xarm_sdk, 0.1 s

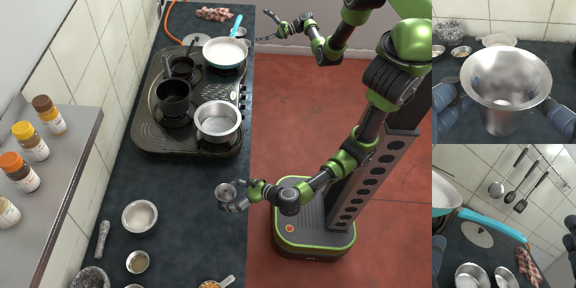R 402 -665 133, 97 -24 5, -21 -70 68, 126, tips 0 -75 145, 12 74 147, -12 74 147. L 518 375 104, 92 10 -39, 8 -99 -7, 54, tips 0 36 145, 12 -36 147, -12 -35 146. Camera 499 973 1226, 6 -60 -80, -100 -9 0
right.set_servo_cartesian([402.0, -664.9, 133.4, 85.8, -46.9, 79.4])
right.set_gripper_position(850)
right.move_thumb(0.0, -75.3, 145.2)
right.move_index(11.5, 74.1, 146.6)
right.move_middle(-11.5, 74.1, 146.8)
left.set_servo_cartesian([517.7, 375.0, 104.4, -169.3, -66.6, -5.2])
left.set_gripper_position(365)
left.move_thumb(0.0, 35.7, 144.6)
left.move_index(11.5, -36.1, 146.5)
left.move_middle(-11.5, -35.0, 146.2)

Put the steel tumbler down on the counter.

right.set_servo_cartesian([402.1, -665.0, 133.2, 85.7, -46.8, 79.4])
right.move_thumb(0.0, -75.3, 145.3)
right.move_index(11.5, 74.3, 146.7)
right.move_middle(-11.5, 74.0, 146.8)
left.set_servo_cartesian([499.1, 411.9, 54.0, -179.3, -66.4, 7.0])
left.set_gripper_position(264)
left.move_thumb(0.0, 18.4, 141.1)
left.move_index(11.5, -20.7, 144.3)
left.move_middle(-11.5, -19.5, 143.3)
